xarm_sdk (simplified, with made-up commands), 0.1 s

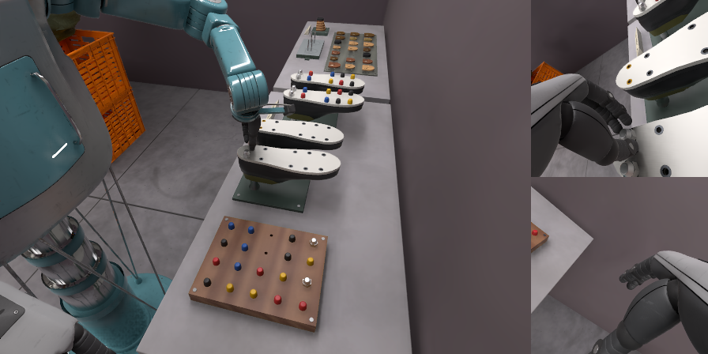R 407 -197 240, 0 0 -100, 100 0 0, 96, tips 15 -12 123, 21 106 124, 4 106 125. L 368 361 123, 0 -1 -100, 52 -86 0, 19, tips 15 -30 125, 24 -63 125, 6 -64 125. Base. Camera 627 -218 586, -26 68 -68, 94 34 -1
right.set_servo_cartesian([406.9, -196.6, 240.1, -180.0, 0.0, 90.0])
right.set_gripper_position(850)
right.move_thumb(15.0, -12.0, 123.1)
right.move_index(21.2, 105.6, 124.3)
right.move_middle(4.0, 106.3, 125.3)
left.set_servo_cartesian([368.4, 361.4, 123.3, 179.8, 0.3, 31.2])
left.set_gripper_position(164)
left.move_thumb(15.2, -30.1, 124.6)
left.move_index(24.0, -63.5, 125.3)
left.move_middle(6.3, -63.7, 125.0)
base.move(0.0, 0.0, 0.0)

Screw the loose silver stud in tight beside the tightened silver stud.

right.set_servo_cartesian([407.0, -196.5, 240.1, -180.0, 0.0, 90.0])
left.set_servo_cartesian([368.6, 361.3, 123.6, 179.8, 0.3, 31.1])
left.set_gripper_position(78)
left.move_thumb(15.2, -36.0, 124.6)
left.move_index(24.0, -58.5, 125.3)
left.move_middle(6.3, -59.7, 125.0)
